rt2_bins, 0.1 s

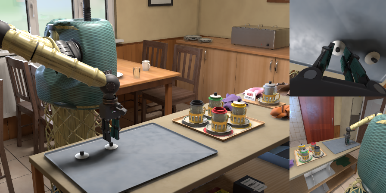R 574 -334 64, -1 0 -100, -18 -98 1, 30. Base. Camera 1636 -1311 669, -63 72 -29, 75 66 -1

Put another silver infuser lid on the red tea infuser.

0 128 128 125 128 128 128 186 128 128 128
